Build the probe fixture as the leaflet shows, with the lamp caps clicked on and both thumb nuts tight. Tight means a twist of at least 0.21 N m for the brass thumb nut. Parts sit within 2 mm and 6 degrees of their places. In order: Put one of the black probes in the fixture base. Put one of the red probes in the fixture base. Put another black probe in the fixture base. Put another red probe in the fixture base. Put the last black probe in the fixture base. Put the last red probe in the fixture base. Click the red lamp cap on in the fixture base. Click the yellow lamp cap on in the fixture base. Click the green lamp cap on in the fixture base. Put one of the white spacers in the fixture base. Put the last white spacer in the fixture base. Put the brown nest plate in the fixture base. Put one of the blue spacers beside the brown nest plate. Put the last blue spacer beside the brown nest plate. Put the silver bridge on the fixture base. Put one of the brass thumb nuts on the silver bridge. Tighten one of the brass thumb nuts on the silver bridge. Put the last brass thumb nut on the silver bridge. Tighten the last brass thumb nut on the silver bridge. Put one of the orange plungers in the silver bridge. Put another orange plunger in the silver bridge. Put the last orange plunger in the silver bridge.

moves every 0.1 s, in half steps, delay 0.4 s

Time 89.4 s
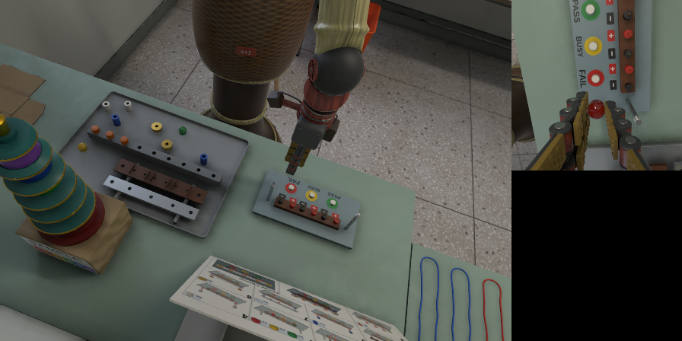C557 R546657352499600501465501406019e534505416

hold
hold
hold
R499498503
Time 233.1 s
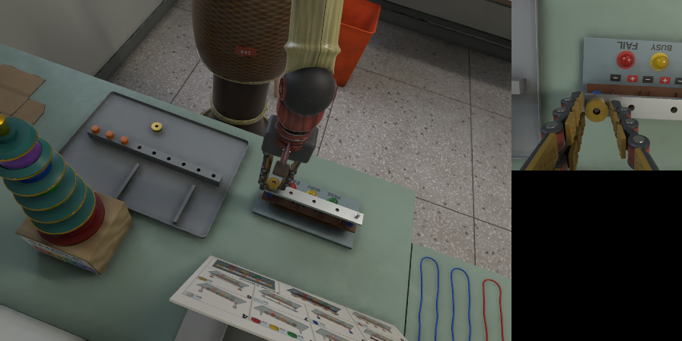C557 R533658343500600500597500477027e526509411

R497498504500612500500
R497498504501616502500
R497498504501616502500
R497498504500614500500
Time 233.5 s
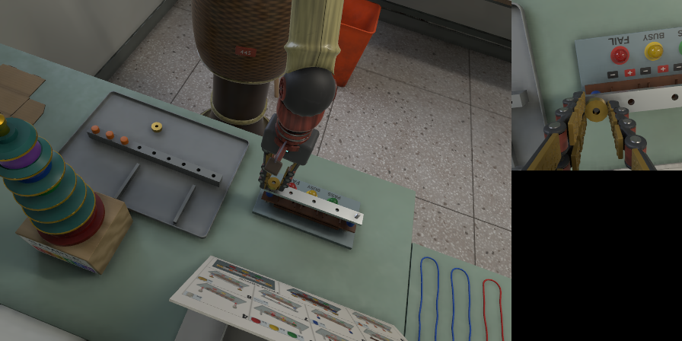C557 R533658343500600500582500443026e526509412

R497498504500614500500
R497498504500616500500
R497498504500616500500
R497498504500616500500
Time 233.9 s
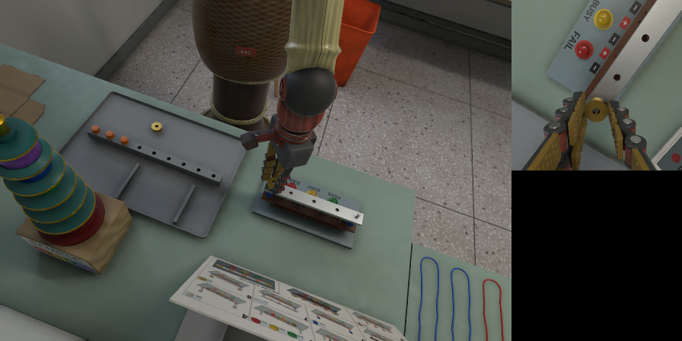C557 R533658343500600500509500400026e526509411

R497498504500616500500
R499498503500616500500
R499498503501616502500
R499498503500614500500
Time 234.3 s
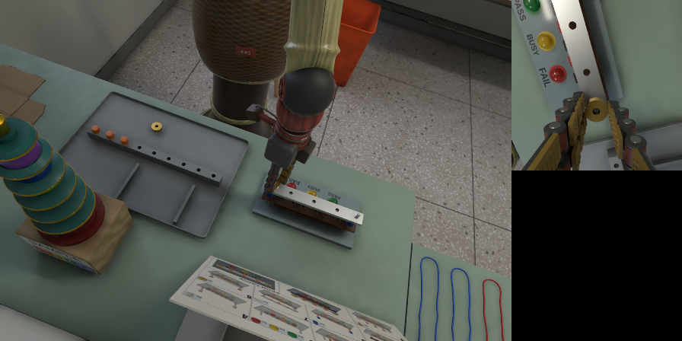C557 R533658343500600500438500422026e526509411

R499498503500614500500
R499498503500616500500
R499498503500616500500
R499498503500616500500
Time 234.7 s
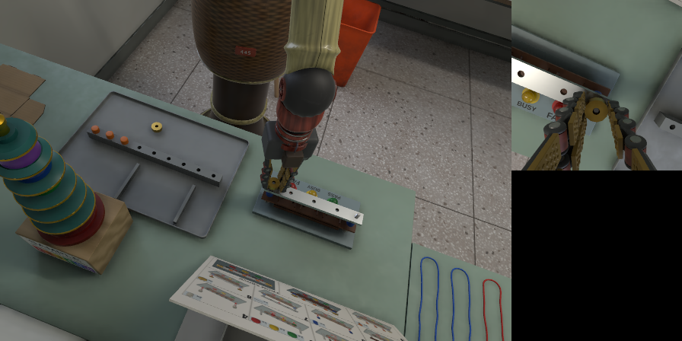C557 R533658343500600500400500497026e526509411

R499498503500616500500
R499498503501616502500
R498498501501616502500
R498498501500614500500
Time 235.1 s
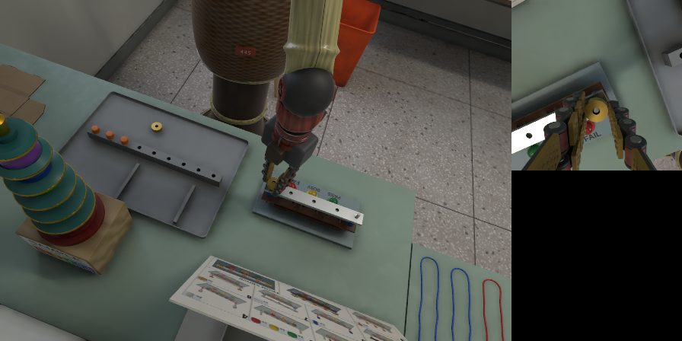C557 R533658343500600500433500575026e526509411

R498498501500614500500
R498498501500616500500
R498498501498616501500
R498498501499608503500
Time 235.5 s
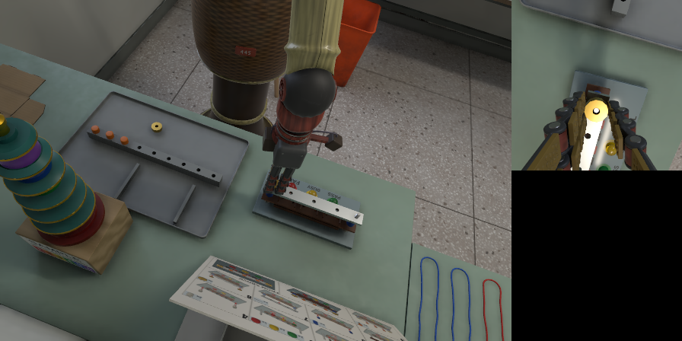C557 R533658343500600500525500597026e526509411

R496498502500568500500
R496496502500524500500
hold
hold
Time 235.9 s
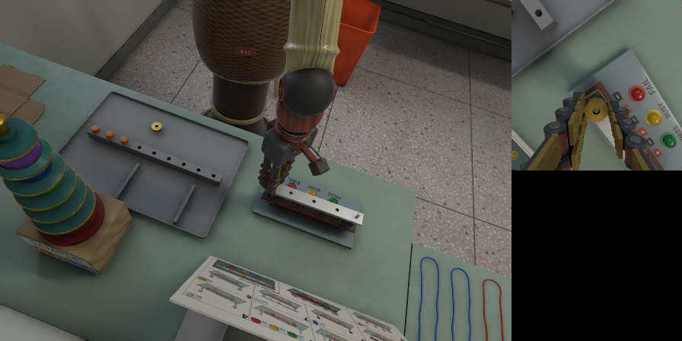C557 R533658343500600500584500554026e526509411

R496496502500498500510
hold
R496496502498496501500
R496496502498488501500
R499496503500450500500
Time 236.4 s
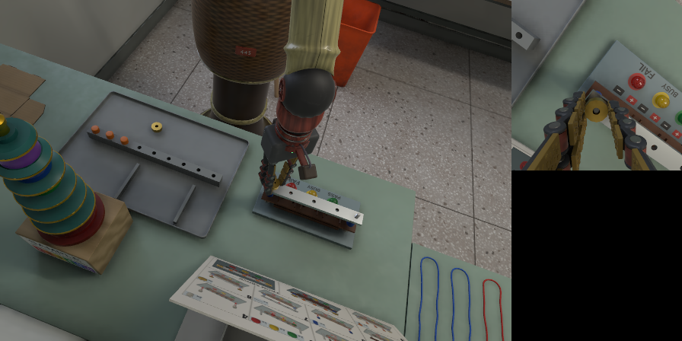C557 R533658343500600501593500536026e526509411

R499496503502408499500
R499498503500388500500
R498496501499384498500
R499496503499384498500
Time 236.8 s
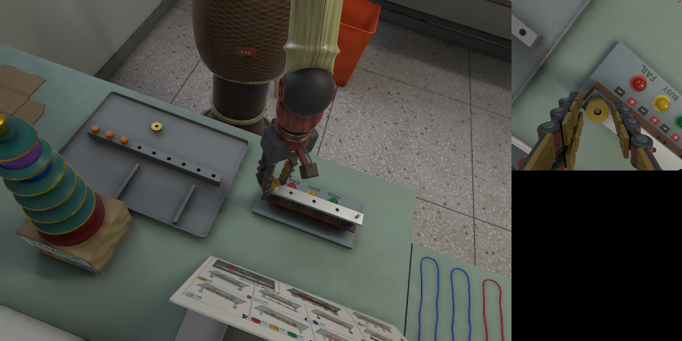C557 R533658343500600500590500544036e526509411

R498496501500384500500
R497498504500384500500
R498496501502386499500
R496496502502386499500
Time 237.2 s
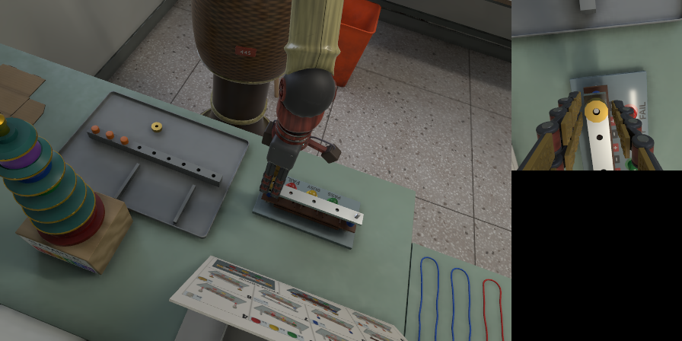C557 R533658343500600500528500596036e526509411

R498496501499384498500
R499496503499384498500
R499496503500384500500
R499496503500384500500
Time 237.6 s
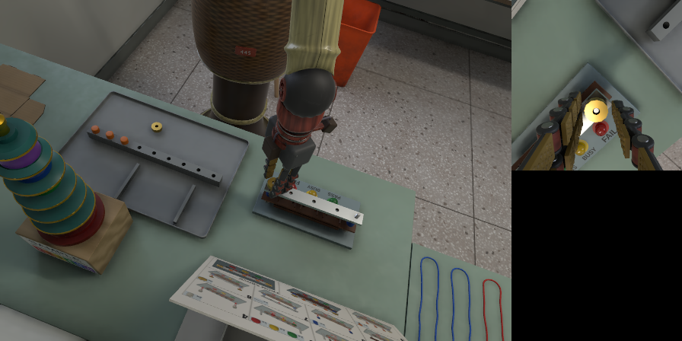C557 R533658343500600500445499583036e526509411

R498498501500386500500
R496496502499386498500
R497496504501384497500
R497496504500384500500
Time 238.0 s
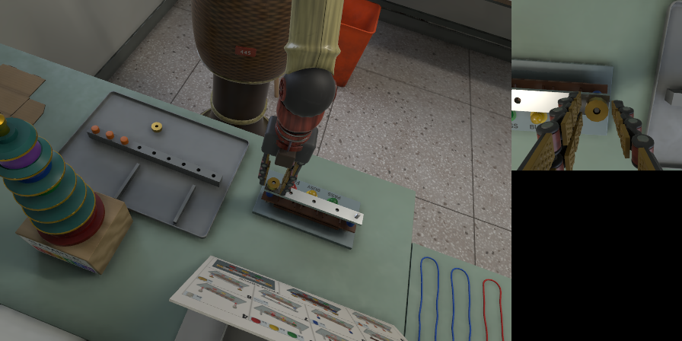C557 R533658343500600500401500511036e526509411

R498498501500384500500
R499496503500386500500
R498496501499386498500
R499496503499384498500
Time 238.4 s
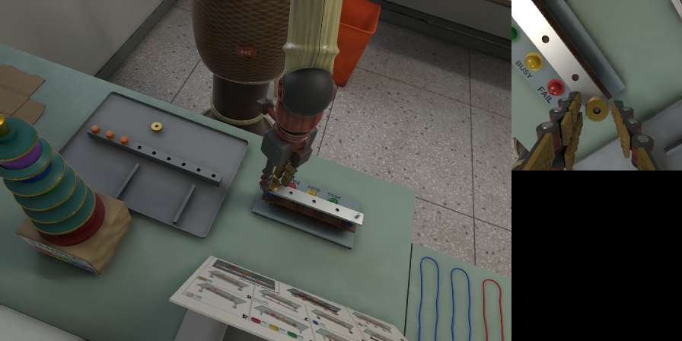C557 R533658343500600500428501431036e526509411

R499496503500384500500
R499496503500384500500
R498498501499384498500
R496498502499386498500
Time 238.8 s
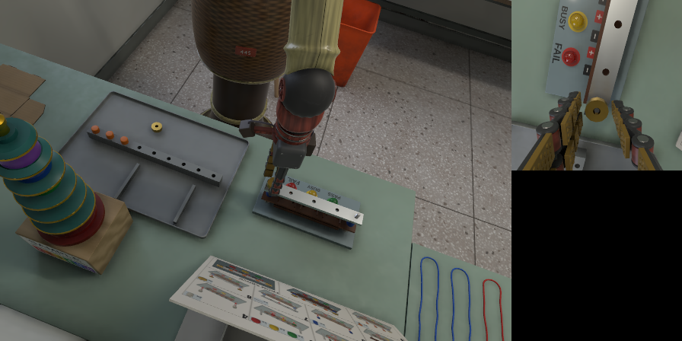C557 R533658343500600500506500400036e526509411

R497496504500394500500
R499496503500432500500
R499496503
hold
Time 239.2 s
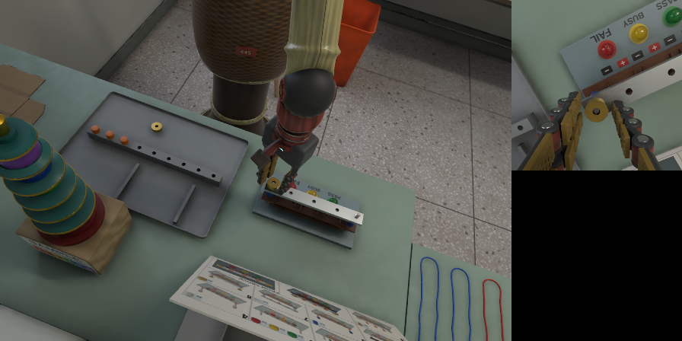C557 R533658343500600500580500441036e526509411

hold
R498496501500502500478
hold
R498496501500502500500
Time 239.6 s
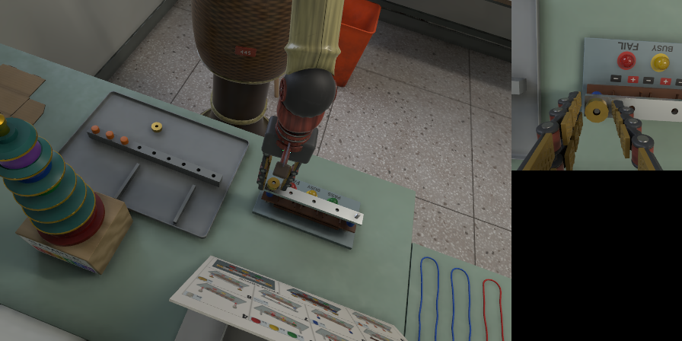C557 R533658343500600500597500477036e526509411

hold
R497496504499504498500
R497496504499512498500
R497498504500550500500
R497498504501592502500
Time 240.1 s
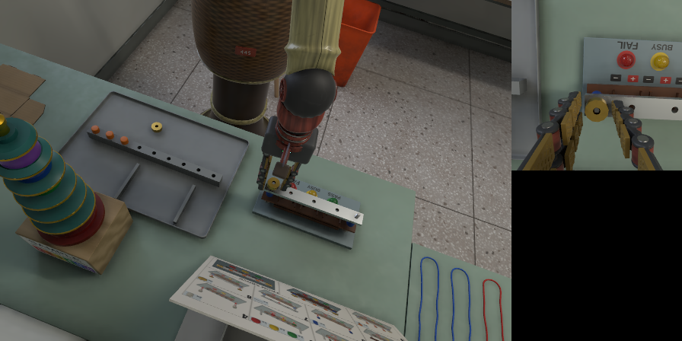C557 R533658343500600500597501476034e526509411

R497498504501612502500
R497498504500614500500
R497498504500614500500
R497498504501616502500
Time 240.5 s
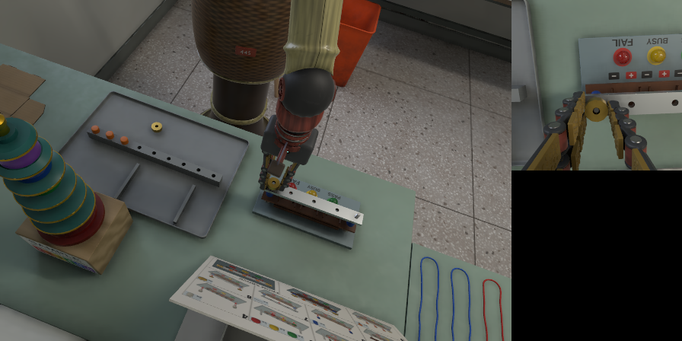C557 R533658343500600500592500460026e526509411

R497498504501616502500
R497498504500614500500
R497498504500614500500
R497498504500616500500
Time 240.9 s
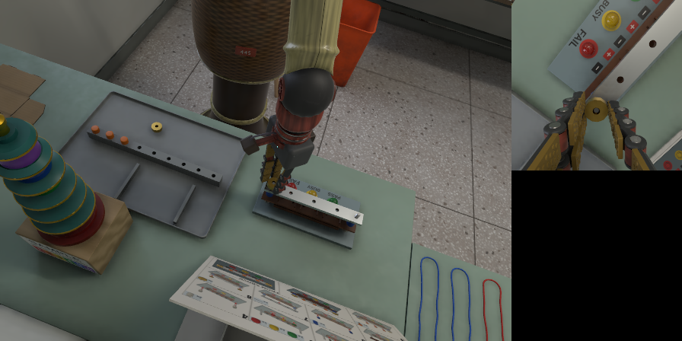C557 R533658343500600500530500405026e526509411

R499498503500616500500
R499498503500616500500
R499498503500616500500
R499498503500614500500
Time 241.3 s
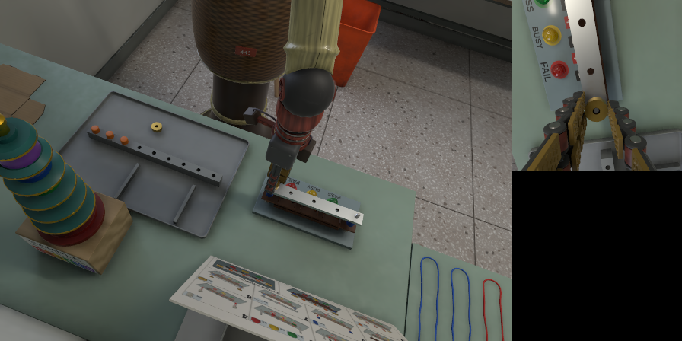C557 R533658343500600500447500415026e526509411

R499498503501614502500
R498498501501616502500
R498498501500616500500
R498498501498616501500
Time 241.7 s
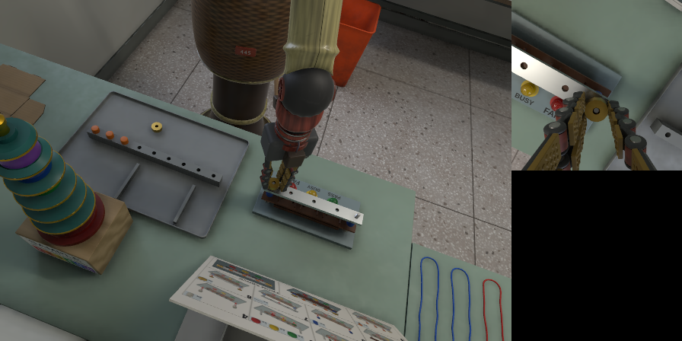C557 R533658343500600500401500487026e526509411

R498498501498614501500
R498498501500614500500
R496498502500616500500
R496498502500616500500
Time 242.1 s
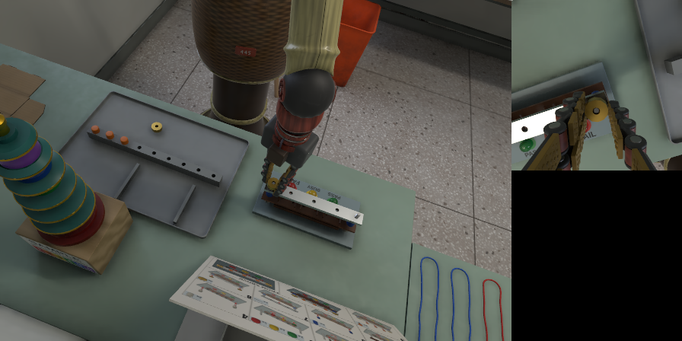C557 R533658343500600500426500567026e526509411

R496498502501616502500
R496498502501616502500
R496498502499614503500
R496498502498606501500
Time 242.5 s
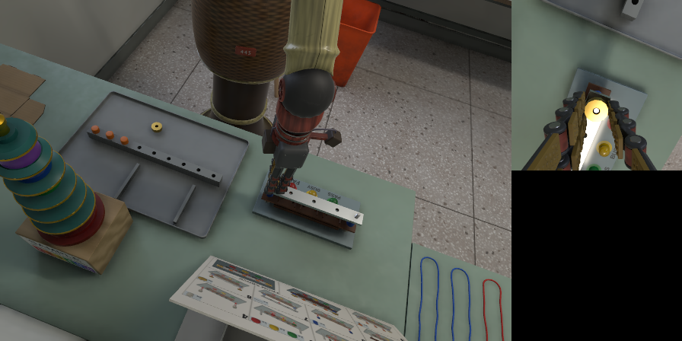C557 R533658343500600500503500600026e526509411

R496498502498568501500
hold
hold
hold
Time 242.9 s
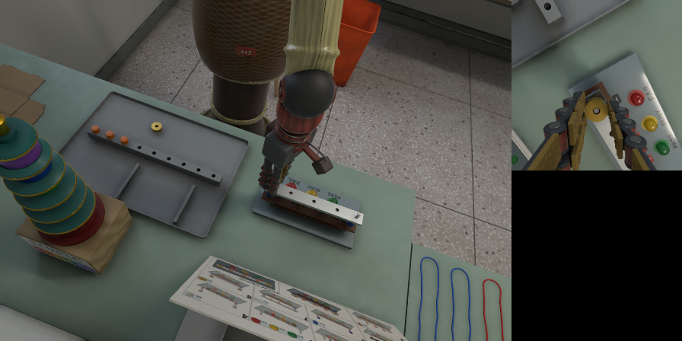C557 R533658343500600501578500562026e526509411

R499496503500500500500
hold
hold
hold
R496496502500498500510
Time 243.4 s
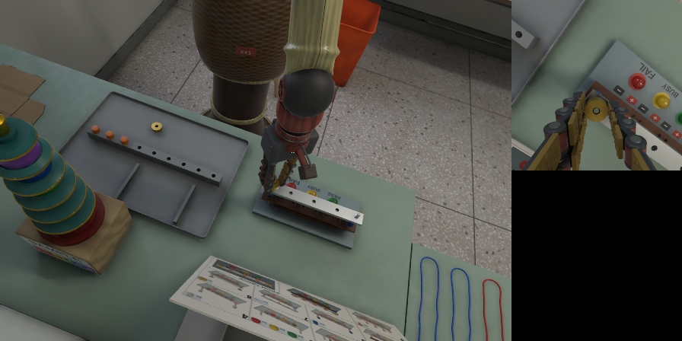C557 R533658343500600500593500536026e526509411

R496496502500496500500
hold
R496496502500490500500
R497496504500450500500
R499498503500408500500
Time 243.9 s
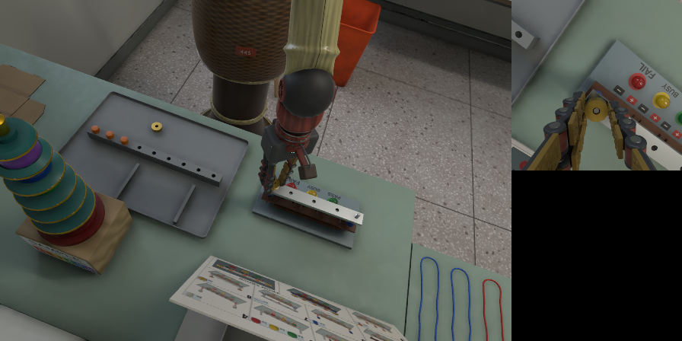C557 R533658343500600500593500536026e526509411

R499498503500388500500
R499496503500384500500
R498496501499384498500
R498496501501384497500
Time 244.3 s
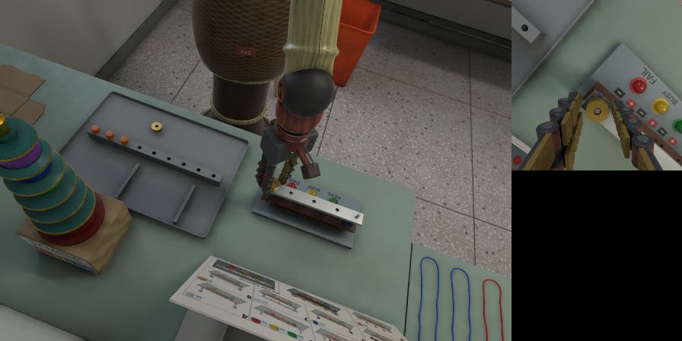C557 R533658343500600500586500552036e526509411

R497496504502386499500
R499496503500386500500
R499496503499384498500
R498496501499384498500
